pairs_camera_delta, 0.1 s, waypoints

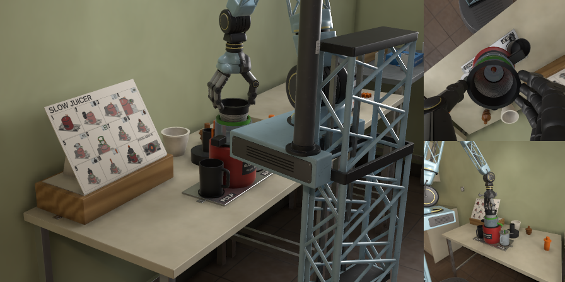R 75 -141 2236, 0 94 35, -95 11 -31, 109, tips 0 -68 176, 30 56 178, 0 63 178, -30 57 178. Base. Camera 957, 0 -94 -35

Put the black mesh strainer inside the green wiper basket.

position x=+0 y=+13 z=+5 rotation rx=+0.2 ry=+0.2 rz=-0.4 grip=-14 thumb thumb_x=+0 thumb_y=+15 thumb_z=+0 index index_x=+0 index_y=-6 index_z=+0 middle middle_x=+0 middle_y=-11 middle_z=+0 ring ring_x=+0 ring_y=-8 ring_z=+0 | base forward=+1 left=+0 turn_left=-0.1
